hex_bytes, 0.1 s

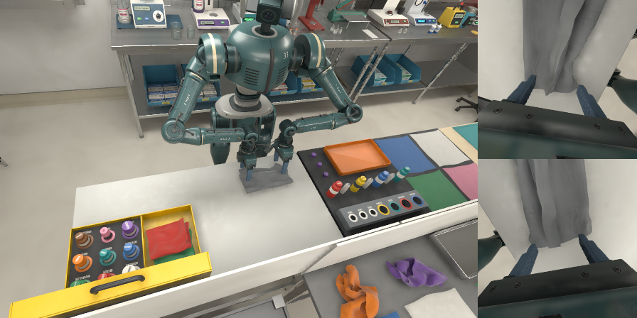R 146 915 665, 5 98 -20, 26 -20 -94, 80. L 313 914 721, 6 98 -20, -25 21 94, 80. Base. Camera 961, 10 77 63, 99 -13 0

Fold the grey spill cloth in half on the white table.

7FD80A82E80E7F97FF43C8047EC832800800800428800800800
